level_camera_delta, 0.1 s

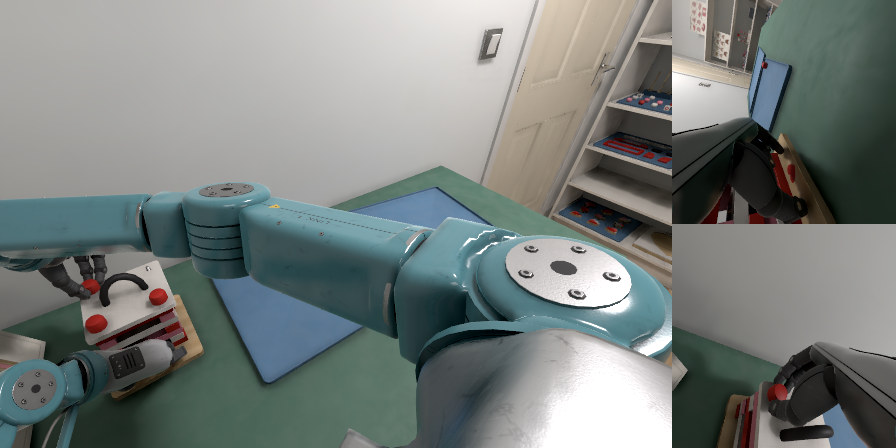R -424 416 377, 0 100 0, -12 0 99, 18, tips 13 31 124, 24 64 125, 6 63 124. L -313 537 299, -28 86 43, -81 2 -58, 46, tips 10 -5 123, 13 -89 125, 6 -43 73. Base. Head -59 37. Camera 560, 0 60 80, 100 0 0

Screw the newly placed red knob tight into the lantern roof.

R500501502500460500501t500499500i500501500m500501500 L500510497498500500499t506500501i503502500m500500499 B500500500 E501500
